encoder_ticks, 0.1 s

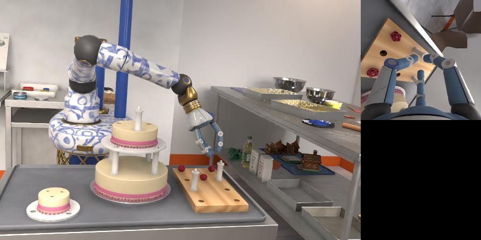R joints -4 65 77 106 76 -52 -81, 416 484 117, 36 47 -81, 83 24 51, 28, tips 0 -15 147, 13 7 146, -30 17 147. Torso joints 574. Base. Camera 1620 207 480, -97 12 -21, 11 99 9
2004,2783,2919,3257,2918,1453,1128,28,0,-15,147,13,7,146,-30,17,147,574,0,0,2048

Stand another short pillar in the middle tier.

1977,2806,2893,3222,2901,1464,1124,28,0,-16,147,13,7,146,-30,18,146,574,0,0,2048
